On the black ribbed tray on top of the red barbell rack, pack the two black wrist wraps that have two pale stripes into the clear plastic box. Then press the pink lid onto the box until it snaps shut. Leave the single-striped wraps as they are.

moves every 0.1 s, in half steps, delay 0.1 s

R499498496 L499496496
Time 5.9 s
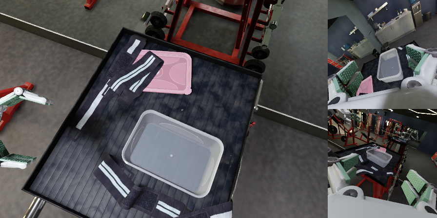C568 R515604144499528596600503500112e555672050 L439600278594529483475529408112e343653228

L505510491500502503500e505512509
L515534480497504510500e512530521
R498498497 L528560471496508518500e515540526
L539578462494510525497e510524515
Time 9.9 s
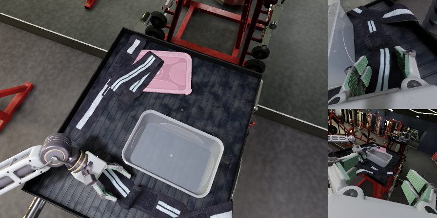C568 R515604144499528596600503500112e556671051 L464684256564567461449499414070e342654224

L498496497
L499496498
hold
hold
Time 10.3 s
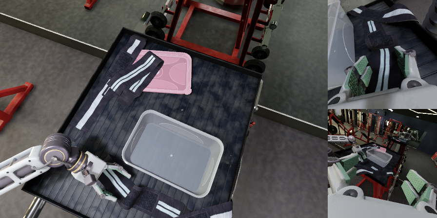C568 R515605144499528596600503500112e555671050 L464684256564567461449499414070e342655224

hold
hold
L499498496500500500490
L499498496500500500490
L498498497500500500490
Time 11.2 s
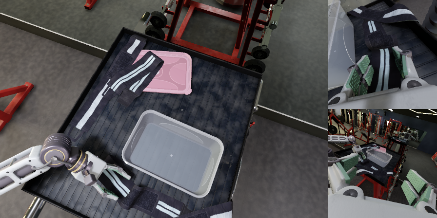C568 R515604144499528596600503500112e555671050 L464683256564567461449499414061e342655224

hold
L500500497500500500490
L500500497500500500490
L500500497500500500490
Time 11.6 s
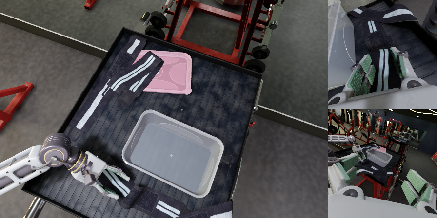C568 R515604144499528596600503500112e555671050 L464683256564567462449500414048e342654224

L499502496500500500490
L499500496500500500490
L498502494498500501490
L498502494498500501490
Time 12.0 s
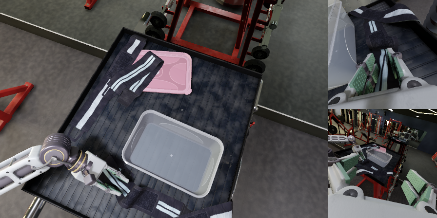C568 R515604144499528596600503500112e555671050 L464683256564567462449500414031e342655224

L498502494498500501490
L497502492498502501490
L497500492498502501490
L498500494498500501492
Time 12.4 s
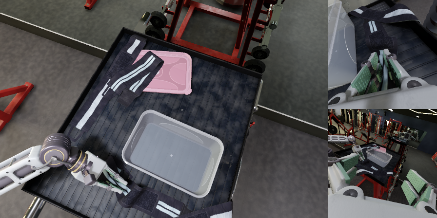C568 R515604144499528596600503500112e556671050 L464683256564567462449500414013e342655224

L499500496498500501495
hold
hold
hold
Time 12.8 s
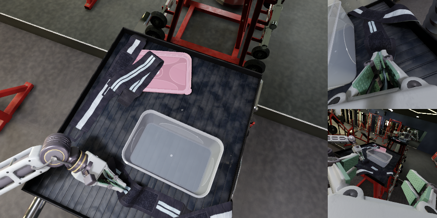C568 R515604144499528596600503500112e556671050 L464683256564567462449500414005e342654224

hold
L498500497501500502490
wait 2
L496500495500500500500
hold
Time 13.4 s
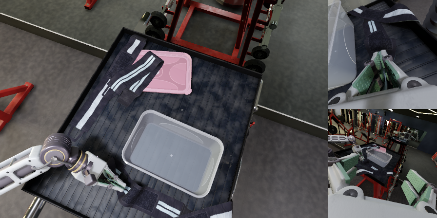C568 R515604144499528596600503500112e555671050 L464683256564567462449500414003e342654224

hold
L485478504
L471454512
L460426521
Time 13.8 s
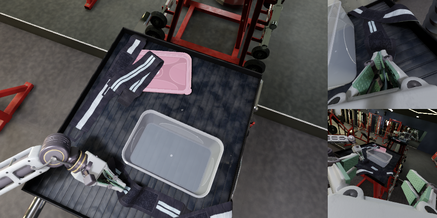C568 R515604144499528596600503500112e556671050 L463682256564567462449500414003e342654224

L457408523e502504506
L467396523500498500500
L481390518499496498500
L496386511499494498500
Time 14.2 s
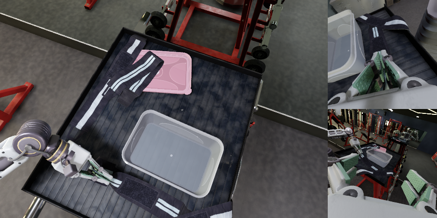C568 R514604144499528596600503500112e556671050 L455665262564567463450500414003e342654224

L505384506500494497500
L510384503500494497500
L511384501499494498500e524478550
L511384501499492498500
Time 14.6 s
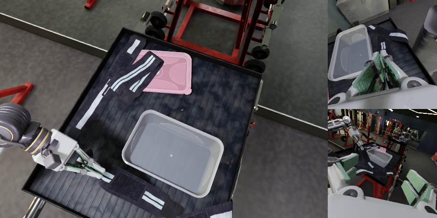C568 R515604144499528596600503500112e555671050 L455642264566567466454500411003e345649231

L512386503500492497500
L517386505500492497500
L522386503500490497500
L537390504499488496500
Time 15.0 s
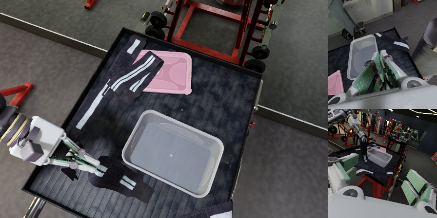C568 R515604144499528596600503500112e556671050 L458619266568567469459500409003e351643242

L551400506499488496500
L560420509498488497500
L565440508499488496500
L563454506499488496500e558482548
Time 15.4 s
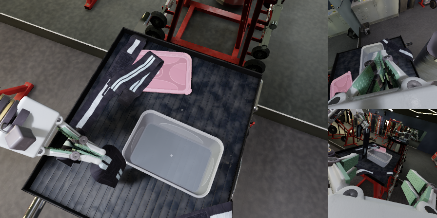C568 R515604144499528596600503500112e556671050 L467599268571566474466500406003e363634254

L558466506499488496500e556494545
L554476504499490496500e550494537
L550484502500492497500
L548484503500492497500
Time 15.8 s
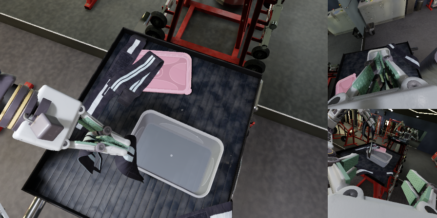C568 R515605144499529596600503500112e556671050 L479593270573565480473500404003e374631262

L551486503500492497500
L555488502500492497500e511454491
L557490504500490497500e500440477
L559490504500490497500e500428467
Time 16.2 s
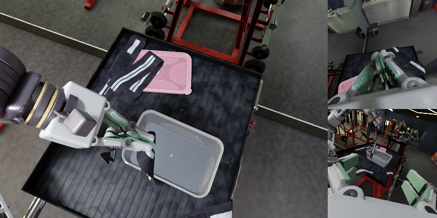C568 R515604144499528596600503500112e555671050 L491591271575564483478500402003e378625263

L568488505500488497500e508414461
L579488507499488496500e518404455
L589486509501486494500e533408461
L593488511501486494500e550424476
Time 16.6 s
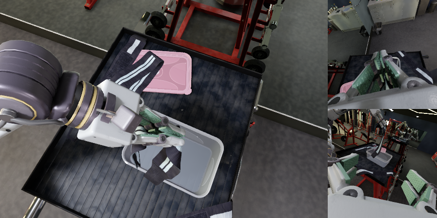C568 R515604144499528596600503500112e556671050 L505589273576564489486500401003e380607256

L583490509499486496500e553450494
L561490506500490497500e544472501
L531492504500494497500
R495496497 L507494499
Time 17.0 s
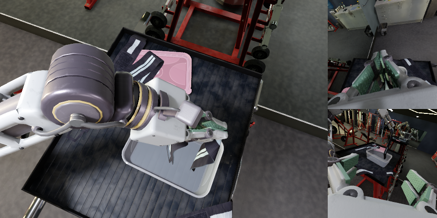C568 R515605144499528596600504500112e555671050 L523588275578563495494500400003e390595253

hold
L495494497
hold
hold
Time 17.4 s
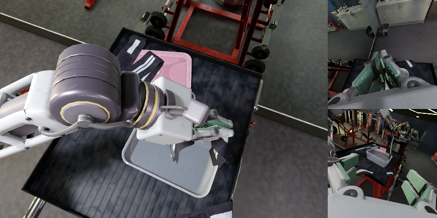C568 R514604144499528596600503500112e556671050 L524587275579562496495500400003e391595253

hold
hold
L496520495
L495546497501498502500
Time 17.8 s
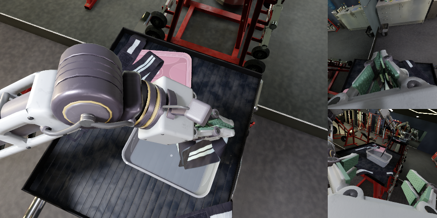C568 R515604144499528596600503500112e556671050 L524587275578562496495500400003e391595253

L495576497
L494590499500498503500
L494602499501500504500
L493602501501500504500
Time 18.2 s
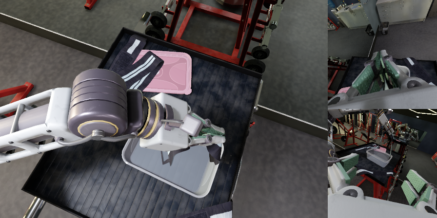C568 R515604144499528596600503500112e556671050 L524602275578563497496500400003e386601255

L488598501501500507500
L482594504502498509500
L475590507500498510500e485512497
L471588508501500512500
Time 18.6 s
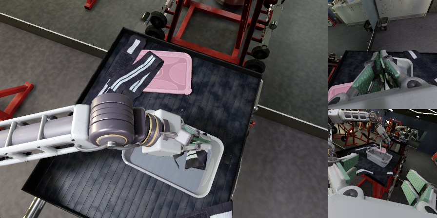C568 R515604144499528596600503500112e556671050 L522623277575566498496500400003e382608257

L466584512501500514500
L464580513501500517500
L461578515501500517500
L460574517501500517500
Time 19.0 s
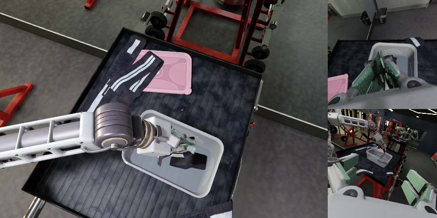C568 R515604144499528596600503500112e556671050 L516642279569572498496500400003e378610256

L460570517501498517500
L461566515501498517500
L466562512501500514500
L470556511501500512500
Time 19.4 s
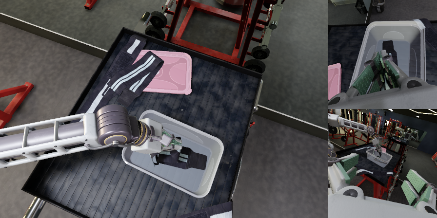C568 R515604144499528596600503500112e556671050 L508657284560580498497500400003e376610255

L472552509502500509500
L475550510501500507500
L479542506
L482532504501500504500
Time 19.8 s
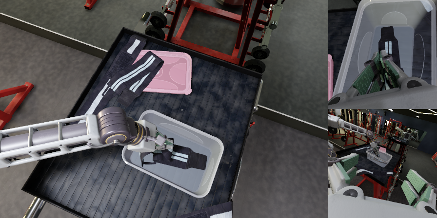C568 R515604144499528596600503500112e556671050 L502669286555584498496500400003e376610254

L487518500
hold
hold
hold
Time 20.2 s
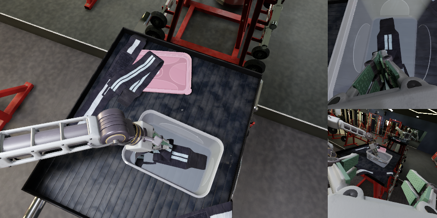C568 R515604144499528596600503500112e556671050 L500674287553585498496500400003e375610254

L499496498500498500532
hold
L499496498500500500500
L499496496
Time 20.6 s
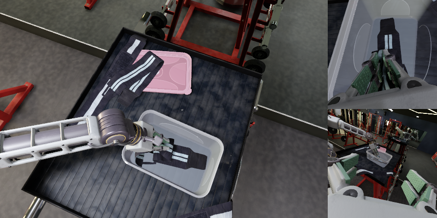C568 R515604144499528596600503500112e556671050 L500674287553585499497500400020e375610254

hold
hold
hold
hold
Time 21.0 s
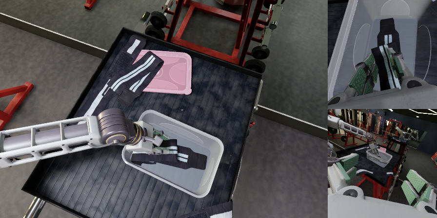C568 R515604144499528596600503500112e556671050 L500674287553585498497500400036e375610254

hold
L498470497502498499500
L498440497500496497500
L499410498500492497500e496480485
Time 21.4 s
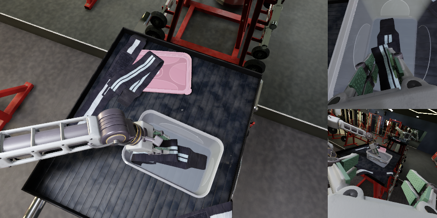C568 R515604144499528596600503500112e556671050 L500673287553585499497500400036e375609253

L498398504502490496500e499476483
L493402531505480491500
L489422560506468485500
L484456586506460482500
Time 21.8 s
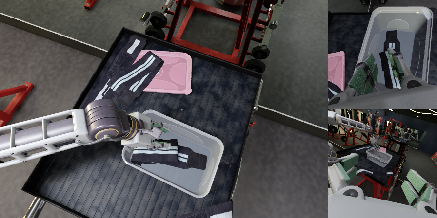C568 R515604144499528596600503500112e555671050 L500654290556583505506502400036e374605249

L480486604508456481500
L480504610508456481500
L480508610510458480500
L478506609509460483500
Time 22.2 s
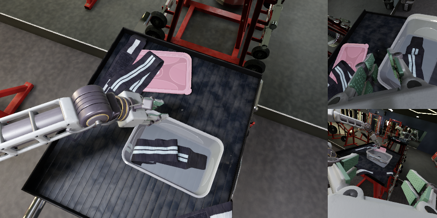C568 R515604144499528596600503500112e556671050 L497649311561574526535504407036e374601245

L478506609509462485506
L480506607507468487500
L480508607507472487514
L478508609507476489500
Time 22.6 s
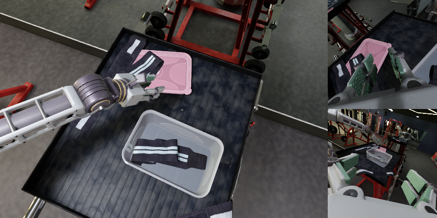C568 R515604144499528596600503500112e556671050 L493651334560566546559503419041e380596246

L477510610505480491510
L477508607505484493500
L477510607503486495510
L479514606503488495500
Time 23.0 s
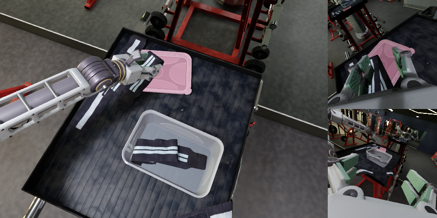C568 R515604144499528596600503500112e556671050 L489653357557560556570501428059e386600254

L482524600502490496504
L486546580503492498500
L492566555
L498580530
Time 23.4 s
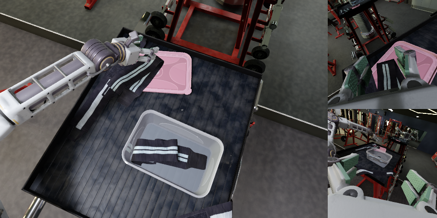C568 R515604144499528596600503500112e555671050 L486659378554558560575499433070e392612265

L501582512502498499500
L502568503
L502548499
L500524497
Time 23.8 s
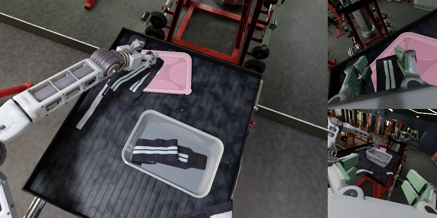C568 R515604144499528596600503500112e555671050 L487675383554557562576499434070e395619269

hold
hold
hold
hold
hold
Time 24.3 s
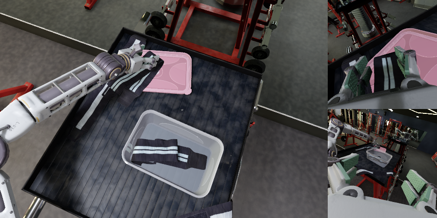C568 R515604144499528596600503500112e555671050 L487679383554557562576500435070e395620270

L496494495
hold
hold
L499496496
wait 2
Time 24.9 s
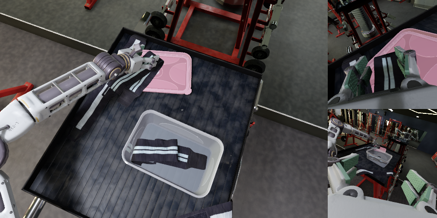C568 R515604144499528596600503500112e555671050 L487679383554557562576500435070e395619270

L499500496
L499504496501500502500
L499506496
L498504497
L498506497
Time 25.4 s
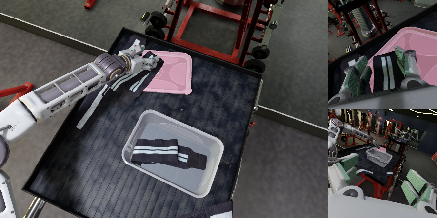C568 R515604144499528596600503500112e555671050 L487680383553558562576500435070e396619270

L498506497
L499506496
L499506496
L499508496
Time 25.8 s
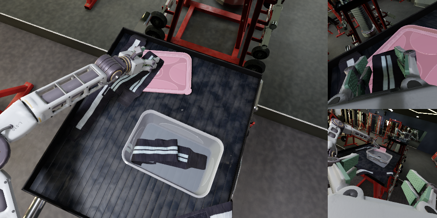C568 R515604144499528596600503500112e555671050 L487682383553557562576500435070e396620270

L498506497
L498494497
L498494497
hold
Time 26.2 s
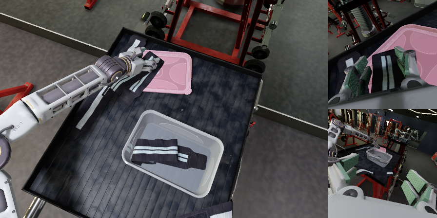C568 R515604144499528596600503500112e555671050 L487683383554557562576500435070e396621271

hold
hold
hold
L499496496500500500490
L499496496500500500490
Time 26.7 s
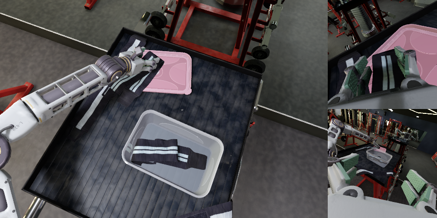C568 R515604144499528596600503500112e555671050 L487683383553558562576500435070e396620271

L498496497500500500490
L496496495501500502490
L498498497501500502490
L498498497500500500490
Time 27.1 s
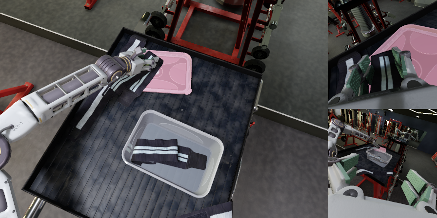C568 R515604144499528596600503500112e555671050 L487682383553558562576500435053e396620271

L496498498500500500490
L496498498500500500490
L498498497501500502490
L498500497501500502490
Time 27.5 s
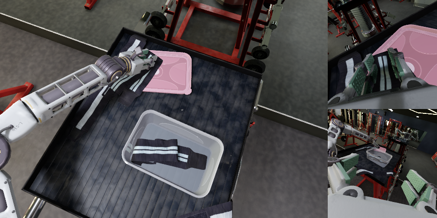C568 R515604144499528596600503500112e555671050 L487682383554557562576500434035e396621271

L498500497500500500490
L498500497500500500490
L498500497500500500490
L498498497500500500492
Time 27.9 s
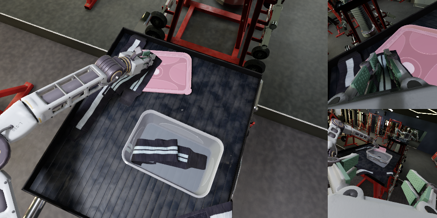C568 R515604144499528596600503500112e556671050 L487682383554557562576500435017e396620271

L498498497500500500493
L498500497500500500495
hold
hold
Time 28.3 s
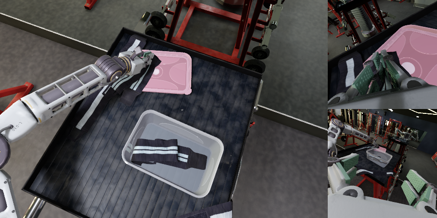C568 R515604144499528596600503500112e555671050 L487682383554557562576500434006e396620271

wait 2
L487478487
L476452476
L466420463
L463402456
